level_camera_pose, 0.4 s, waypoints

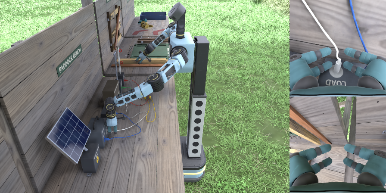R -101 831 2185, -59 71 38, -37 18 -91, 25, tips 19 -20 109, 19 21 109, -19 21 109, -19 -21 110. L -240 949 1210, -1 100 0, 14 0 -99, 25, tips 19 21 109, 19 -21 109, -19 -21 109, -19 21 109. Base. Camera 977, -2 49 87, 100 4 0
R475708796441571538463518409025t500500500i500500500m500500500r500500500 L440737552499600500514500401025t500500500i500500500m500500500r500500500 B500500500

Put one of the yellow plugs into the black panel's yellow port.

Rr500499500 L451726552490599494511495401025i500499500
